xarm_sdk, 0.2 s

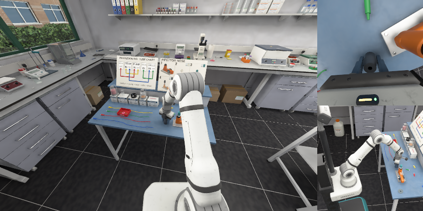R 608 90 869, 0 1 -100, -59 -81 0, 37. Base. Head 0 40. Camera 9 150 1546, 77 0 -64, 0 -100 0
arm.set_servo_cartesian([607.6, 89.8, 868.7, -179.7, 0.3, -36.0])
arm.set_gripper_position(289)
base.move(0.0, 0.0, 0.0)
head.move(0.0, 39.9)

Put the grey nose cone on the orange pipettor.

arm.set_servo_cartesian([607.8, 89.3, 882.9, -179.7, 0.3, -36.2])
arm.set_gripper_position(10)
